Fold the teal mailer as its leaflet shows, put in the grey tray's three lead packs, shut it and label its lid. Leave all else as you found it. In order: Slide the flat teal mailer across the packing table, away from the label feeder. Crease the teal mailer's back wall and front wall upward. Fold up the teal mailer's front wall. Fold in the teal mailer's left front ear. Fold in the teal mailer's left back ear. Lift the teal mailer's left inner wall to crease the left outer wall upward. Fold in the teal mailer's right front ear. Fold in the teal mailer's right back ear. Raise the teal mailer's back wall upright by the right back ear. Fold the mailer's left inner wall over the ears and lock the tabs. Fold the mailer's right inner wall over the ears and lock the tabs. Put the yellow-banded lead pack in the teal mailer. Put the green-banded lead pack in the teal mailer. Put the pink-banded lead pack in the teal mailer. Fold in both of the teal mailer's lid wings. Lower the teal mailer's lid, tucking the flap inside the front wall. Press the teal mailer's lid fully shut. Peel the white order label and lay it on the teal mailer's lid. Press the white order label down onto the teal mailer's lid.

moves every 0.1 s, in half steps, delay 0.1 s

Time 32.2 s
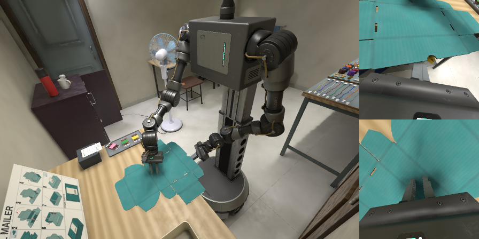C536 R447696385500595469400500501020e474622469 L495705411421559482478500598000e603636407

L497426499
L496424498e521494491
L491424494
L486424490
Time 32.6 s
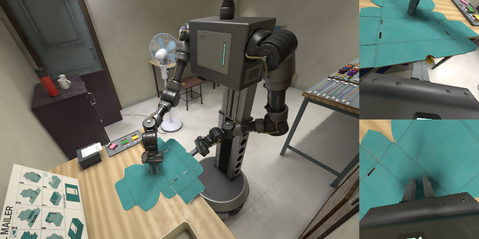C536 R447696385500595469400500501020e474622469 L495693411421559482478500598000e608635407

L480426487
L475428483
L470430479
L466432477
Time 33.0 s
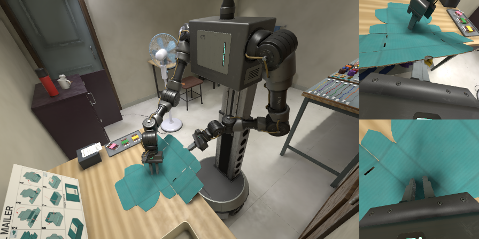C536 R447696385500595469400500501020e474622469 L492679409421559483478500598000e608635406

L462436475
L462442475
L474462481
L492488495
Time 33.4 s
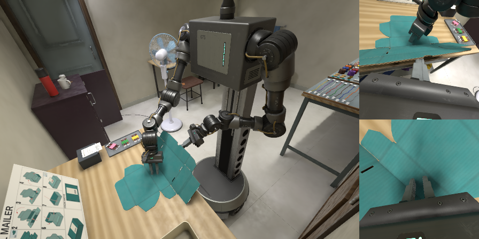C536 R447696385500595469400500501020e474622469 L485666405421559483478500598000e603636405

L520532513
L543568529
L551596534
R503504505500502500507 L544606531e527492497
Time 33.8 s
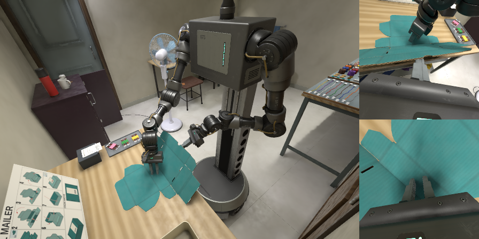C536 R447696385500595469400500501020e474622469 L487670406421559482478500598000e605635406

R509474511500506500500 L533612522
R513442520500512500526 L523610514
R519440537498524501500 L513592508
R529466555497534499525 L505572504
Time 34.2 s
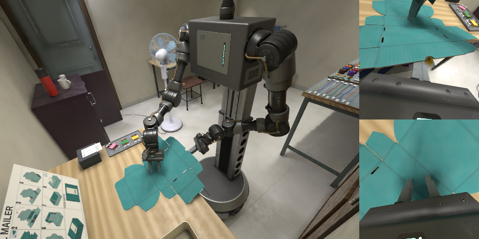C536 R448691386499595469400500504041e476625472 L494691411421559482478500598000e608635406

R535488565497540499500 L500558500
R533496562496540500516 L499552498
R529512553498534501500 L499536498
R524528541498528501500
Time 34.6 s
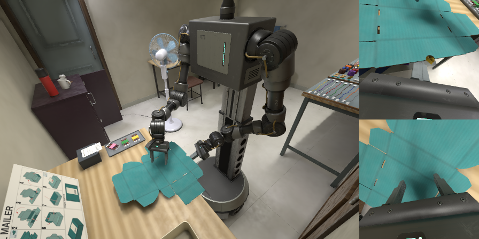C536 R454686398491594468404500528076e487633485 L495704411421558482478500598000e604636407

R514534525
R509532513500506500500 L500500500
R502526503
R503526501
